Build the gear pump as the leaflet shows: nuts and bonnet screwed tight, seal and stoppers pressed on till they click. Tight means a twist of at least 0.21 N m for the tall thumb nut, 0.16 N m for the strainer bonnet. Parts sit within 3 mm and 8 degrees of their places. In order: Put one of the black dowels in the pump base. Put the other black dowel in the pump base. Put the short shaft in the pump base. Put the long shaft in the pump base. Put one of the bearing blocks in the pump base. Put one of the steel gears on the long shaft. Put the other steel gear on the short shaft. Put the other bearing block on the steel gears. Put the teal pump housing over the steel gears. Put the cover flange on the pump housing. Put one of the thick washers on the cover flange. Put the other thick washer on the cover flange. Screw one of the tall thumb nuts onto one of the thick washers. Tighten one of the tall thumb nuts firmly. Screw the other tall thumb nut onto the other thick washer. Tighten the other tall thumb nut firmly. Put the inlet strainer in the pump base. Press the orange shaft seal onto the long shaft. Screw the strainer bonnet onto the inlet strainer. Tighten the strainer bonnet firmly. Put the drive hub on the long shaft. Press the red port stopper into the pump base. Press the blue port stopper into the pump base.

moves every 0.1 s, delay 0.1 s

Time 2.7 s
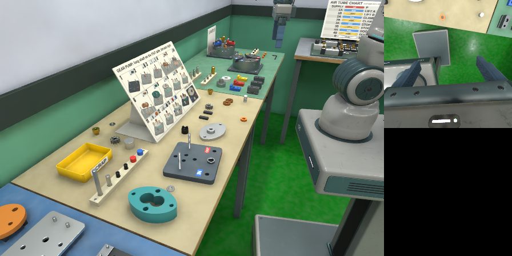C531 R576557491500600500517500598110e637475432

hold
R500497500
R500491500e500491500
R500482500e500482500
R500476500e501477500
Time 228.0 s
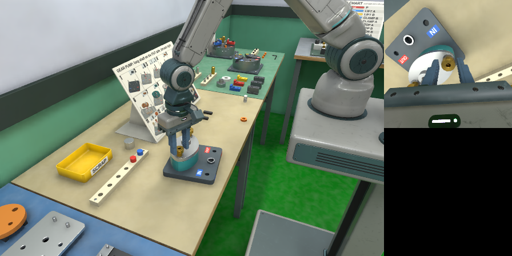C531 R490615407500600500440500420034e539487433

R500500500500441500500
R500500500500443500500
R499500500499456500500
R500500500499472500500
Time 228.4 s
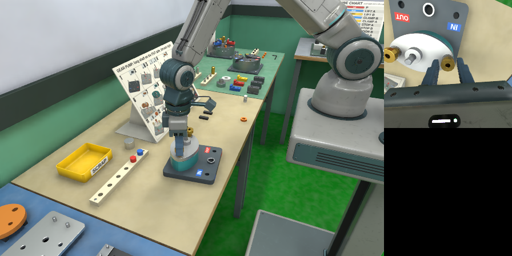C531 R490614407500600499518499402034e537490443

R500500500500486500500
hold
hold
hold
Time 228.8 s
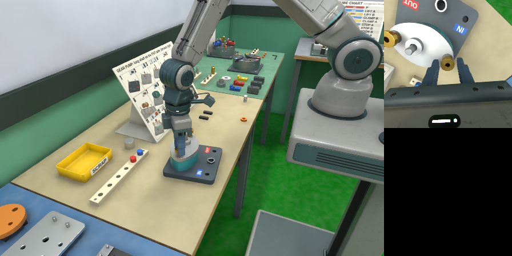C531 R490614407500600500526500403034e537491444

R501500500500509500483e502497493
R501500500500520500500
R500500500500536500500
R500500500500549500500
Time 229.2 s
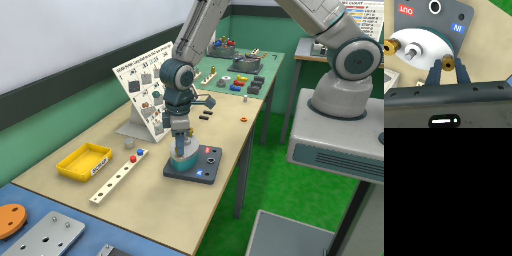C531 R490615407500600499488499401026e538489440

R500500500500556500500
R500500500500558500500
R500500500500557500500
R501500501500557500500
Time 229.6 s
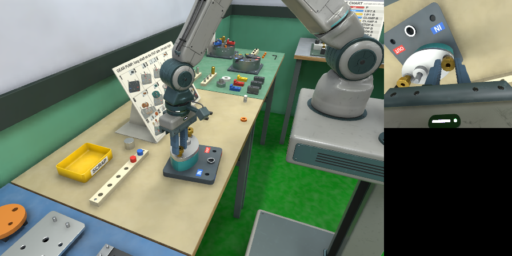C531 R490615407500600499425499434026e539487432

R501500501500557500500e504495475
R501500501500557500500
R501500501500557499500
R502500501500557499500
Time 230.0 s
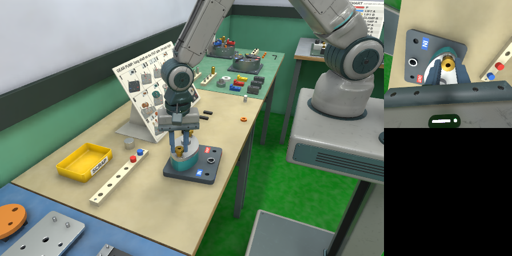C531 R490615406499600499401500510026e541485422

R502500502501557499500
R502499502501557499500
R502499502500557499500
R503499501500557499500
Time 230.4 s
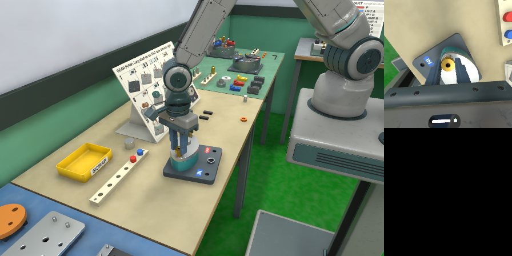C531 R490615407499600499441500580026e542485414

R503499501500557499500
R503499501500557499500e505503475
R503499501500557499500
R503499501500557499500
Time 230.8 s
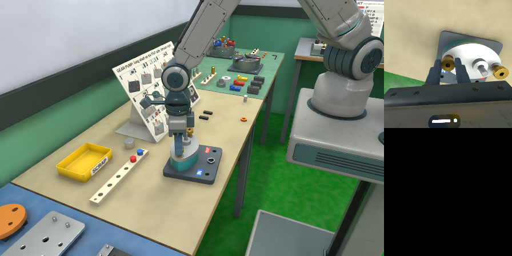C531 R490615407499600500519501598026e544486404

R503499500500557499500
R503499500500558499500
R503499500500558499500
R503499500500557499500
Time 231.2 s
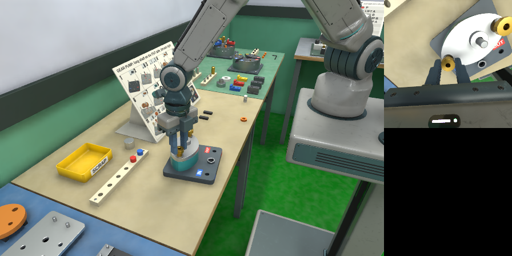C531 R490615407500600500586500551026e546489395

R502499500500557500500
R502499500500555500500
R502499500500547500500e505509480
R501499500500538500500
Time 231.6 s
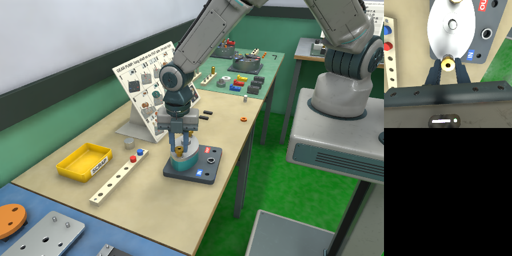C531 R490615407500600500597500477026e547492387

R501499500500534500500
R501499500500533500500
R501499500500533500500
R501499500500532500500
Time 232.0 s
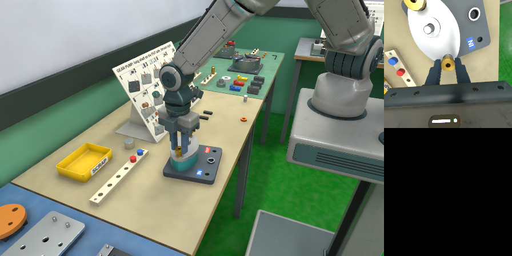C531 R490615407500600500575500434026e549495382

R501499500500532500500
R501499500500533500500e503509486
R500499500500533500500
R500499500500533500500
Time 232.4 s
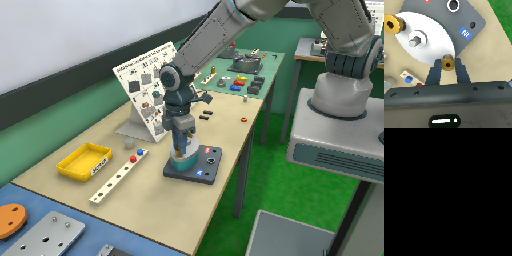C531 R490615407500600500538500407026e549499377

R500499500500534500500
R500500500500500500500
hold
hold
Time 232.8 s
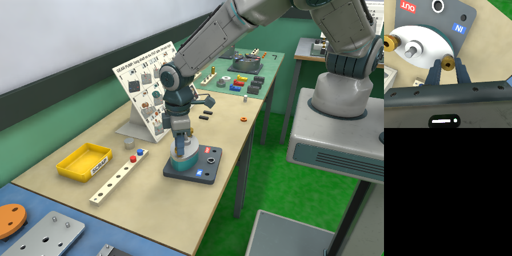C531 R490615407500600500527500404026e550499376

hold
hold
R501500500500501500500
R500500500500508500500
R500499500500514500500
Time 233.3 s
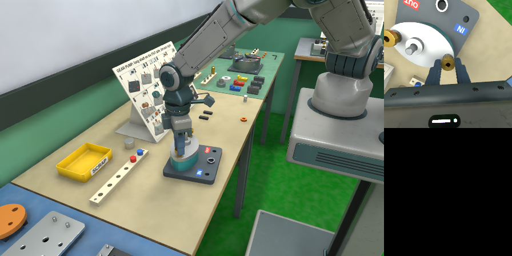C531 R490615407500600500524500403026e550499376

R500499500500512500500
hold
hold
R501500501500509500500
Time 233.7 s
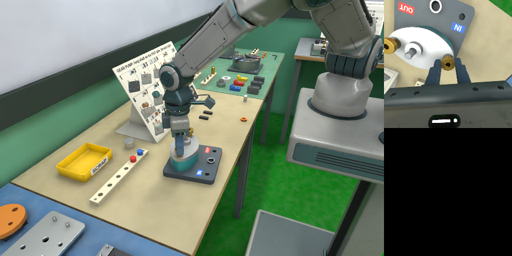C531 R490615407500600500515500401026e550500375

R501500501500515500500
R500500501500512500500
hold
R500500501500502500500
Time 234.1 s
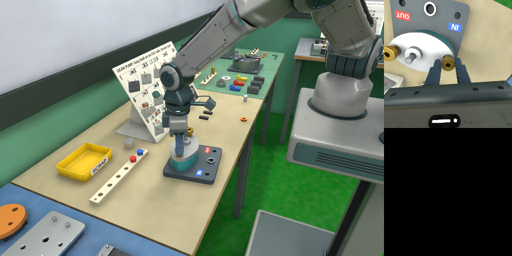C531 R490615407500600499501499400027e550501374

hold
R500500500500502500500
R500500500500508500500
R500499500500514500500
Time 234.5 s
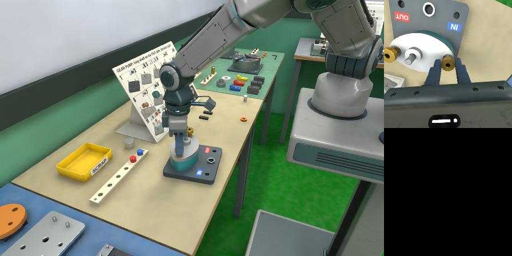C531 R490615407500600499496499400027e550501374

R500499501500511500500
R500500501500505500500
hold
hold
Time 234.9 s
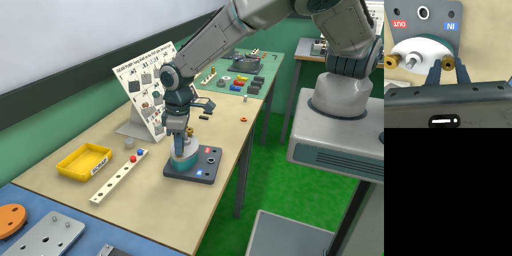C531 R490615407500600499486499401026e550502373

R500500501500508500500e502505494
R500500501500515500500
R500500501501512500500
hold
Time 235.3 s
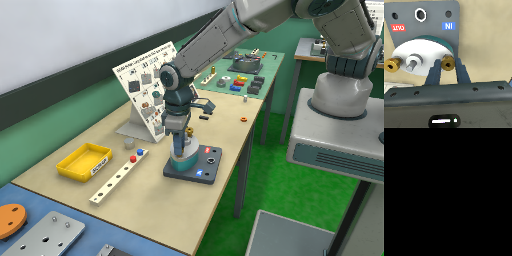C531 R490615407500600499475499403026e551503371

R500500501500502500500
hold
R500500501500502500500
R500500501500509500500
R500500501500515500500
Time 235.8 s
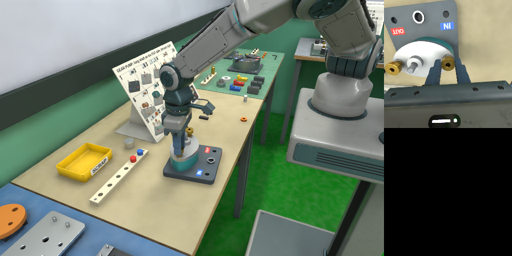C531 R490615407500600500472500404026e551504370

R500500501500512500500
hold
R500500501500502500500
hold
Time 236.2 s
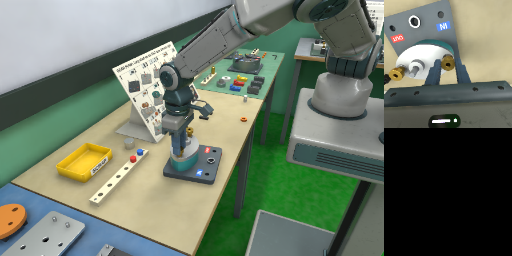C531 R490615407500600499460499408026e551504370

R500500501500501500514
R500500501500501500508
hold
hold
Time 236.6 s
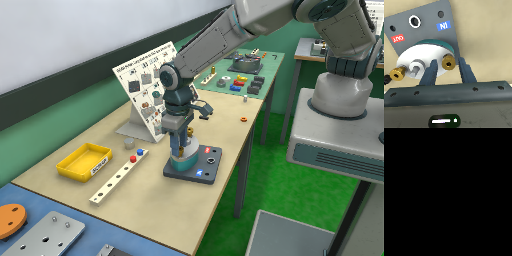C531 R490615407500600499459499409034e551505370

R501500500500497500500
R501500500500479500500
R500499500500459500500
R500499500500449500500
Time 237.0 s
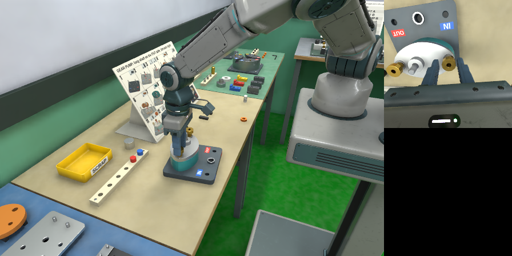C531 R490615407500600499487500401034e550502373

R500500500500451500465e497488513
R500500500500468500500
hold
hold
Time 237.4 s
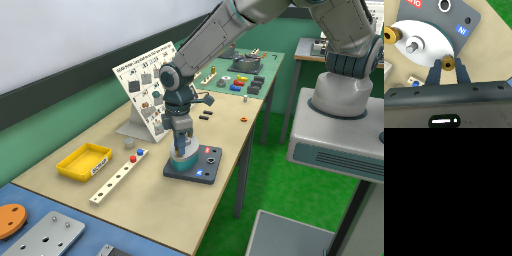C531 R490615407500600500534500406026e549499376

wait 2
R500500500500503500500
R500500500500505500500
R500500500500507500500
R500500500500499500500
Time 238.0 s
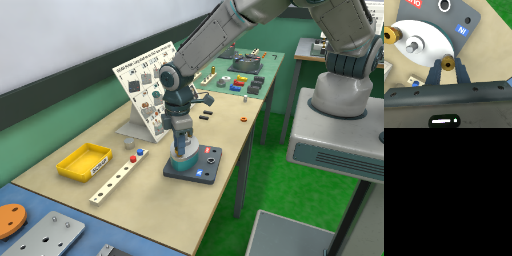C531 R490615407500600500530500404026e549499376

hold
hold
hold
hold
R500499500500506500500
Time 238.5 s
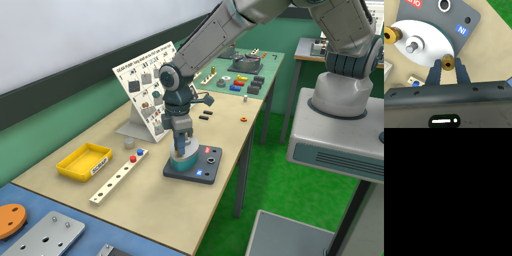C531 R490615407500600500532500405026e549499376

R500499500500512500500
R500499500500511500500
hold
hold
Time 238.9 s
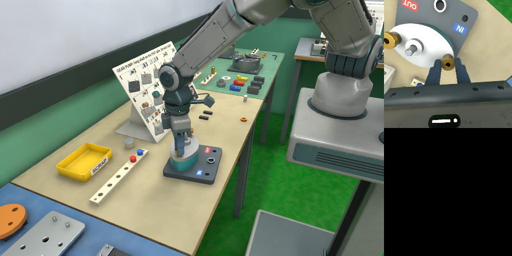C531 R490615407501600500522500403026e550500375

R501499500500502500515
R501499501500502500508
R500499501
hold
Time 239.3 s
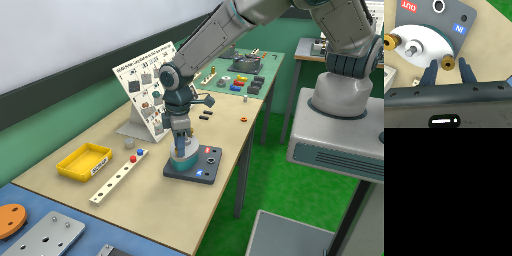C531 R490615407501600500520500402034e550499375

R500499500
R501491500
R503483504500499500500
R511481519500495500500
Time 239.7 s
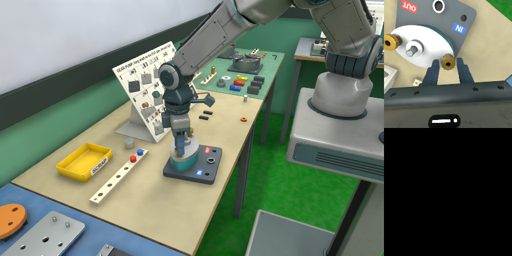C531 R490612407501600500520500402034e551497376

R520485536500490500505
R527493549500486500500
R531501554500483500500e494481532
R532505556500481500500
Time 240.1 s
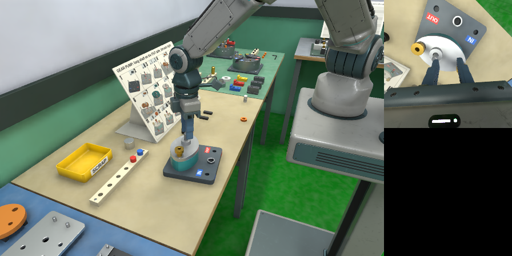C531 R499608423500600500536500407034e551488387

R532505557500480500505
R533504557500478500505
R533504557500477500497
R532504557501476499500
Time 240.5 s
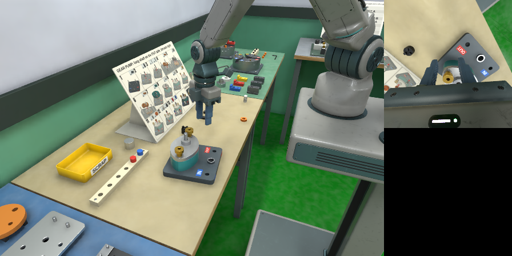C531 R513610446500600500562500421038e548481407

R532505557501476499500e495494549
R532505556500476500500e497495552
R533505556500476500500
R532504557500475500500
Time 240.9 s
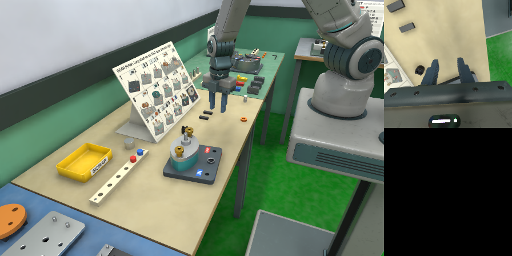C531 R526612470500600500585500447036e547479429

R532504557500475500500
R532504557500476500500
R533505557500477500500
R533505557500478499500
